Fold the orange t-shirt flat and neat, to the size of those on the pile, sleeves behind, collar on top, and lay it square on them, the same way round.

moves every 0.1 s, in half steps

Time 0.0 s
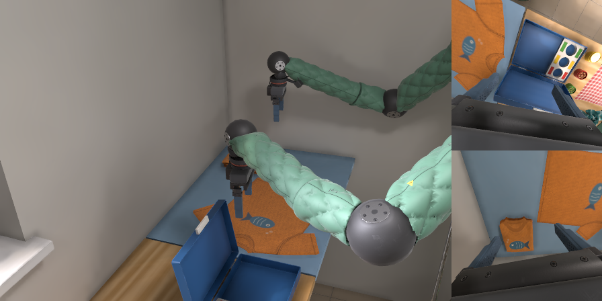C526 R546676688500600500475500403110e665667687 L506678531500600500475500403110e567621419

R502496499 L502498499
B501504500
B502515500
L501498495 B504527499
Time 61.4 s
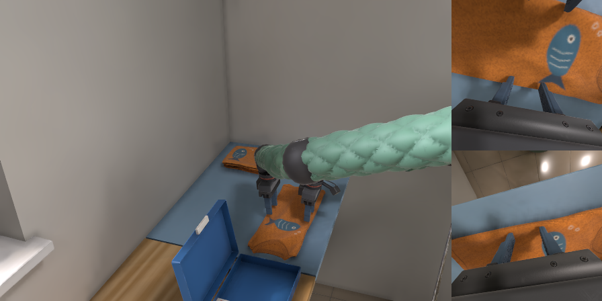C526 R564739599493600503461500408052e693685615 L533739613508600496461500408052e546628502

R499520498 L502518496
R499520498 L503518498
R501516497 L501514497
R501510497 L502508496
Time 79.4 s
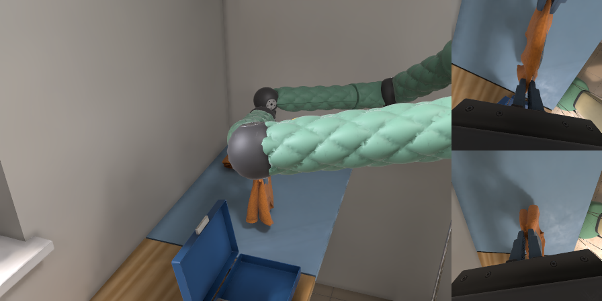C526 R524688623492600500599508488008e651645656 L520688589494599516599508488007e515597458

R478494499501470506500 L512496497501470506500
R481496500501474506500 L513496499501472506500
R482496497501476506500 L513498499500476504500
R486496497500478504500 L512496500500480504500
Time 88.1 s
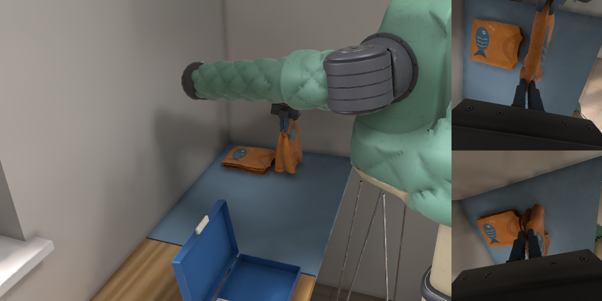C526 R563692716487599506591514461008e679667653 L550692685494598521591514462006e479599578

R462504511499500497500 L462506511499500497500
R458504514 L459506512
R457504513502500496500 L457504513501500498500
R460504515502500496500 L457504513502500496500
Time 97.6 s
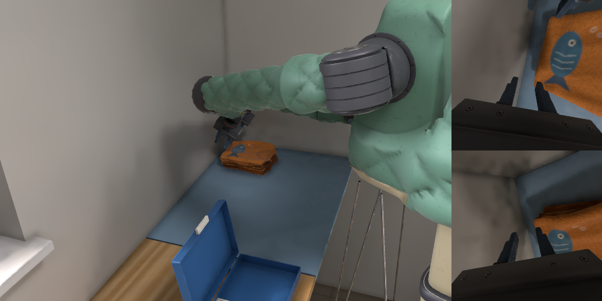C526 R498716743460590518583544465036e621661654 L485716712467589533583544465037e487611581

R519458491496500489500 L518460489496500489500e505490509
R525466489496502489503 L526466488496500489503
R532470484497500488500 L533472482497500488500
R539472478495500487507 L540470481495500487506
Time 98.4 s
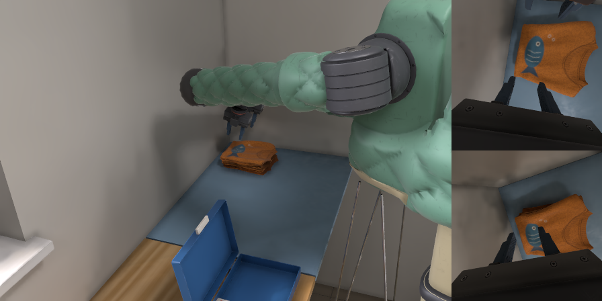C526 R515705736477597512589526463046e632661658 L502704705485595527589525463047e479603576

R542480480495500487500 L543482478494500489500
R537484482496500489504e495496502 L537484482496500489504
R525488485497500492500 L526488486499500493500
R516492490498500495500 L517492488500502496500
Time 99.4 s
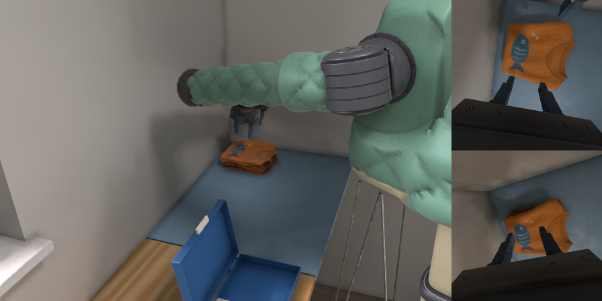C526 R523702733485598509591518462050e638661659 L509702702492597525590518461051e477603575

L502494496
R502494496
hold
hold
hold
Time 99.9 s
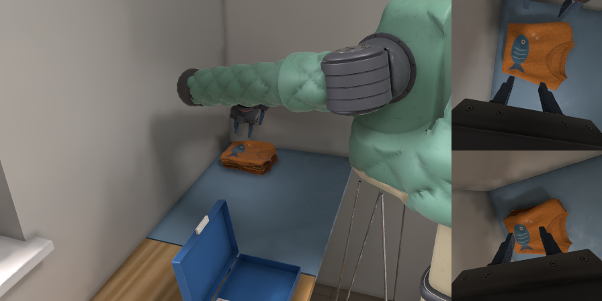C526 R523702733485598509591518462050e638661659 L510702702492597525591518461051e477602575

R504500500503500497500 L502500490498498499500
R510504507509502495500 L504504482498496499500
R517510515514502493500 L504508471498496499500
R524516520518502489500 L506512463496498498500
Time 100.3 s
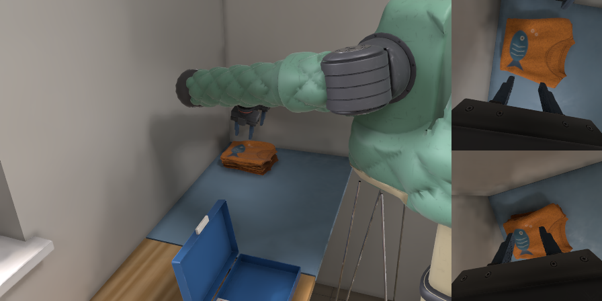C526 R525704736488598515591517462050e639661659 L510703699492597523591517463051e475603573

R527520523521502488500 L506518459495500497500
R529524527522502486500 L509522456493500497500
R531528528523502484500 L509526456492500498500
R528528524522502486500 L510528460492500498500
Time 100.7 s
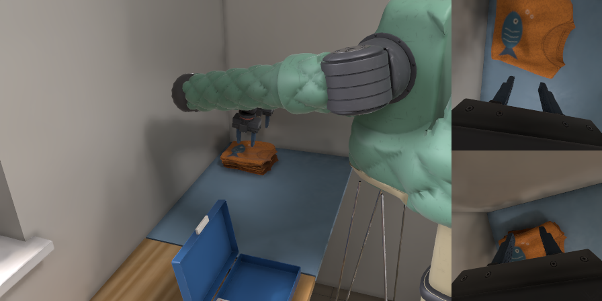C526 R532710742499595531592513463050e642661660 L512709690493598518592513462051e473605570

R523528517518502491500 L508526468492500498500
R516528512513502491500 L509526476495500497500
R511528505508502493500 L508528484495500497500
R507530499503502495500 L505532489495500497500
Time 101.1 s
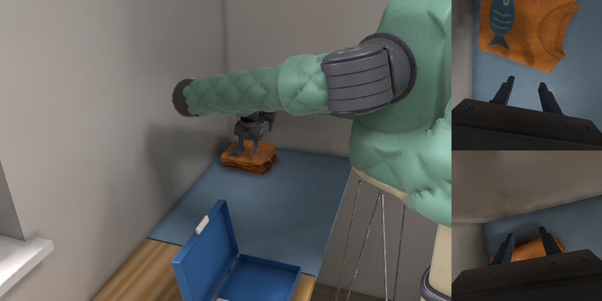C526 R535717745507591540592510463050e643661660 L514716685495599513592510462051e473609569

R507532499501500494500 L505532494495500497500
R507534499503500495500 L505536494492500498500
R505534498502502496500 L505540494492500498500
R505534498500502496500 L504538495495500497500
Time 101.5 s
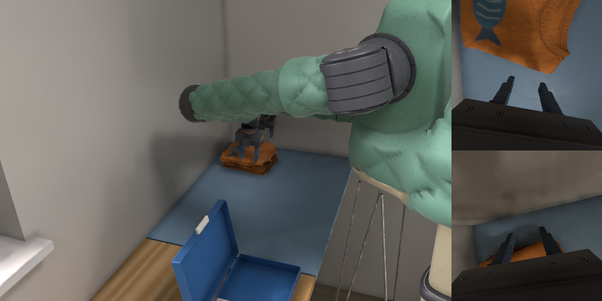C526 R537725745510591541592506462050e641662658 L515724684496600507592506461051e478614571

R503530497500500496500 L503534495496500498500
R500526496500500496500 L503530495496500498500
R500522496498502495500 L501528498495500496500
R500522496495502496500 L501526498495500496500
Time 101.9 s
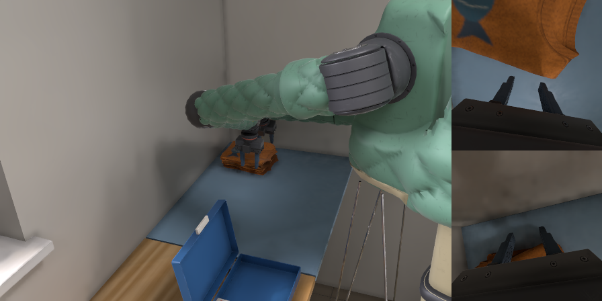C526 R537732745514591540592503462050e637663657 L515732684499600504592503461051e482620572

R500516496 L501522498497500497500
R498510495496500498500 L503514499497500497500
R500504496 L503504499498500499500
hold
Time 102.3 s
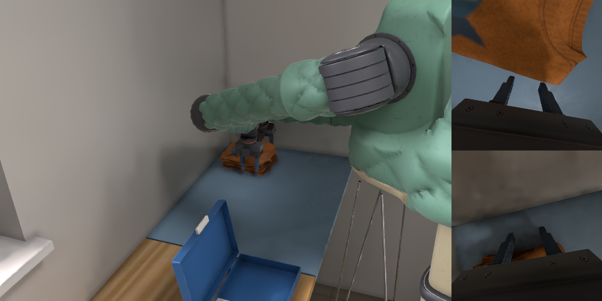C526 R537736745516592537592500461050e635663657 L515736685501600501592500461051e485623574

L500496496
hold
hold
hold
hold
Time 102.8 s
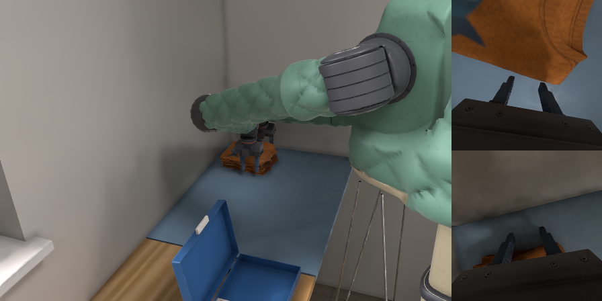C526 R537736745516592537592500461050e635663657 L515736684501600501592500461051e485623573

R499496497
hold
R499494497
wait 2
L501496498
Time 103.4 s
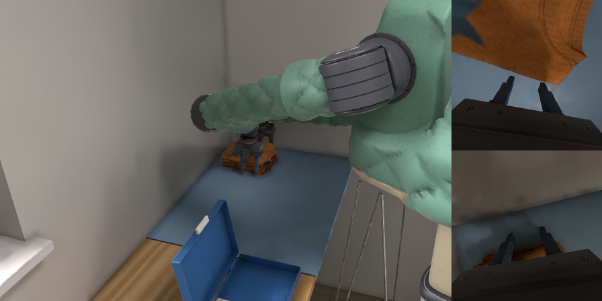C526 R537735745516592537592500461050e634663657 L515736684501600501592500461051e485623573

R500496496 L500496500
R499496493497500501500 L501496503
R496496489495500502500 L503496503503500499500
R497496488492500503500 L505496504
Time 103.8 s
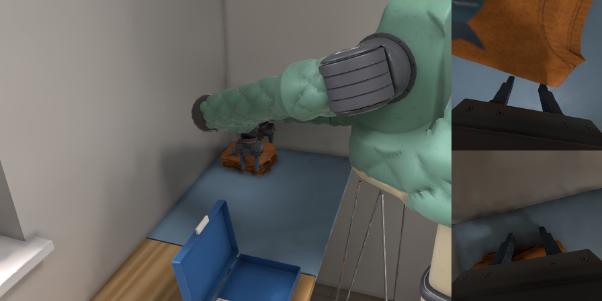C526 R536736744515593535592500461050e634663657 L516736686501600502592500461051e486623574

R496498485491500505500 L504496506
R496496485491500505500 L505496509
R496496485489500504500 L505496509503500499500
R495496487489500504500 L507496508
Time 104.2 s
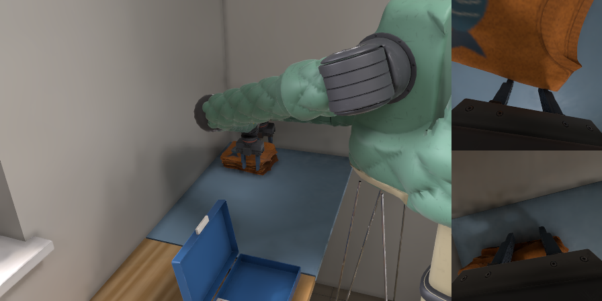C526 R535736741511596527592500461050e634663656 L517736688502600503592500461051e487624575

R496496485489500504500 L506496507
R496496485491500505500 L505496509
R497496488492500503500 L505496509503500499500
R496498489492500503500 L504496506
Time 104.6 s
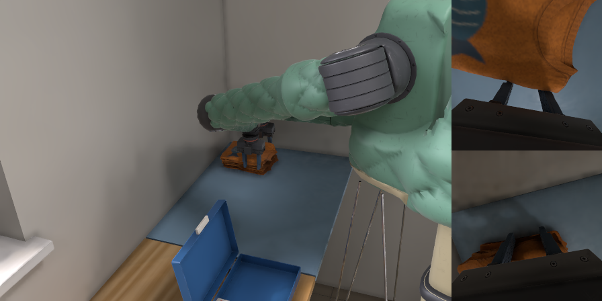C526 R534736739509597521592500461050e634664656 L518736691502600504592500461051e489624577

R496496489 L503496503
R498496490497502503500 L503496503
hold
R499500493497500501500
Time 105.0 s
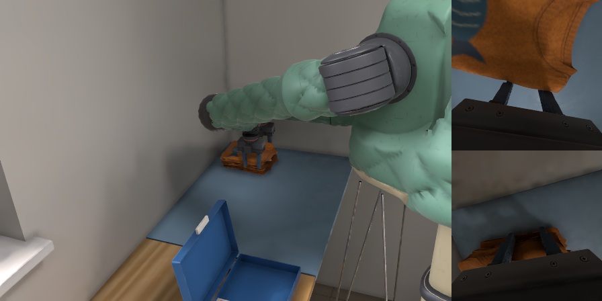C526 R534736738507598518592500461050e634664656 L518736691502600504592500461051e490624577

hold
hold
hold
hold
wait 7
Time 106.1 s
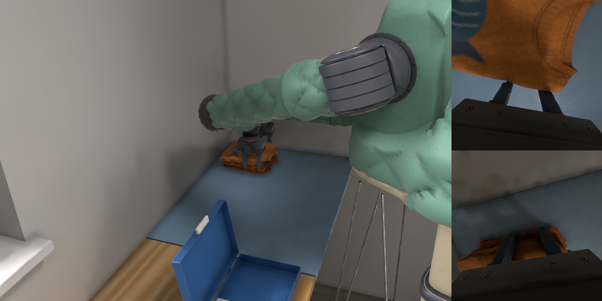C526 R534736738507598518592500461050e634664656 L518736691502600504592500461051e490624577

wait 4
R501496494 L503494499
R501494494 L501492498
R500492496 L501490498
R500490496 L499490497
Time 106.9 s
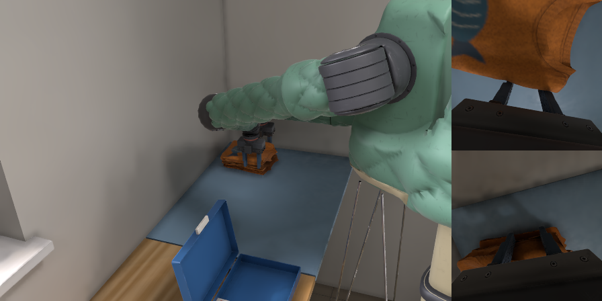C526 R534735738507598518592500461050e634664656 L518735692502600504592500461051e490624577

R499490493 L501490498502500501500
R499494493498500499500
R499494493497500501500 L502496501503500499500
R498494490497500503500 L503496503
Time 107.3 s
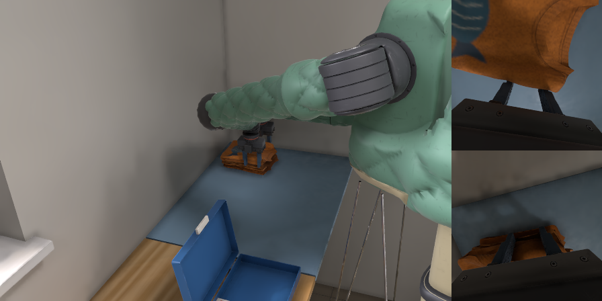C526 R533734737507598516592500461050e634664656 L518735692502600505592500461051e490623577

R496496489495500502500 L505496504503500499500
R496498489495500502500 L506496507503500499500
R496496489 L504496506503500499500
R499496488497500501500 L505494504503500499500
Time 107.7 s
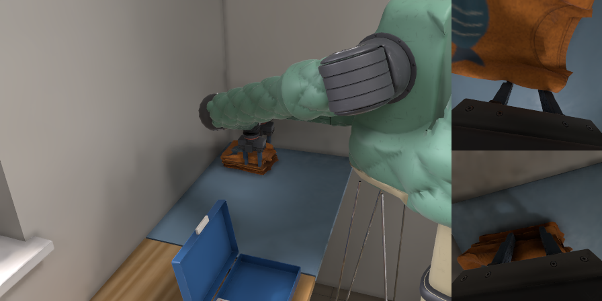C526 R532734735505599513592500461050e634664655 L519735694503600507592500461051e491624578

R500496491497500501500 L501494503
R499496493497500501500 L502496501
hold
hold
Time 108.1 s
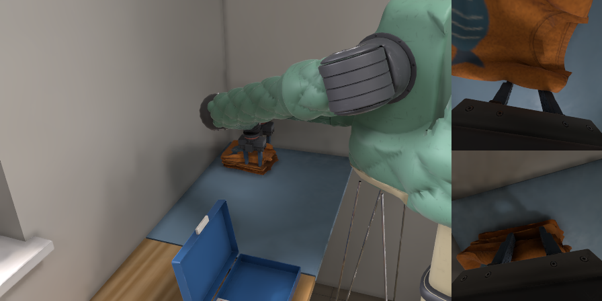C526 R532734734505599512592500461050e634664655 L520735695503600507592500461051e491624578

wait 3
R503496499 L500496496
R504496502503500497500 L497496492
R506496507508500497500 L497496488
R504494511511500496500 L494496484
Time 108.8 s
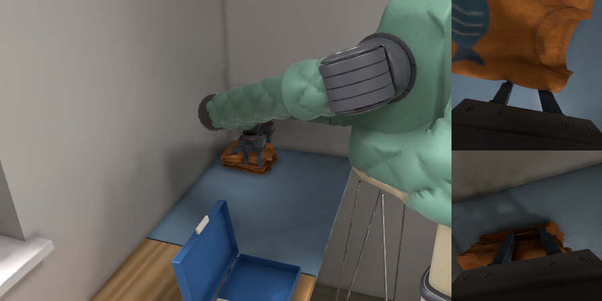C526 R533734736507599515592500461050e634664655 L519735693503600508592500461051e490624577

R507494514513500495500 L494494480497500501500
R508494517513500495500 L492494479
R509496518513500495500 L492496479
R509494518516500494500 L494498480497500501500
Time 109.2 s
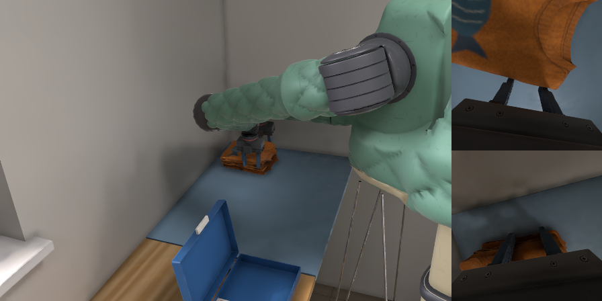C526 R535734740511596525592500461050e634663656 L517734689503600506592500461051e487623575

R509494515514500493500 L496496480
R507494514511500496500 L495494482
R505494509508500497500 L493496486
R503494503507500499500 L496494489
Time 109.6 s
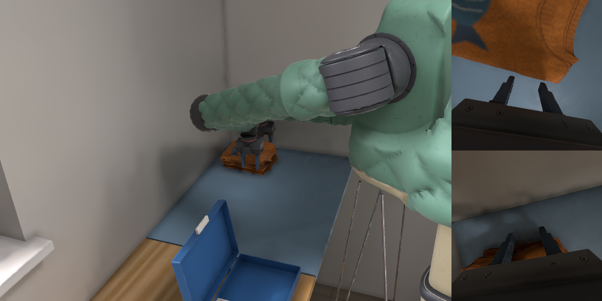C526 R536734743514594532592500461050e635663657 L516734687502600505592500461051e484623573

R500488500 L498488495
R499480497 L499480497501500503500
R497468497501500503500 L496470498504500502500
R495460496500500504500 L494460499505500503500
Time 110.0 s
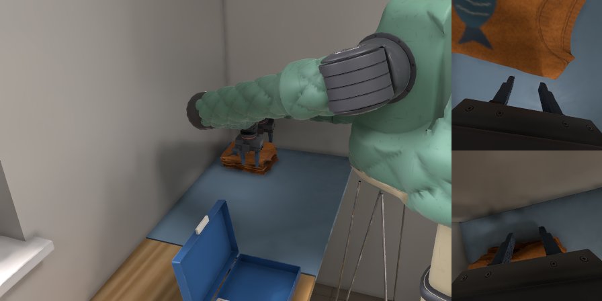C526 R535729743512593534592502461050e636662657 L515730687501600507592502461051e482620572

R496454494499500506500 L491452500507500503500
R496450494499498506500 L491450500507500503500
R495454496499498506500 L491450500507500503500
R494454495498500508500 L493452501507500503500e494480504
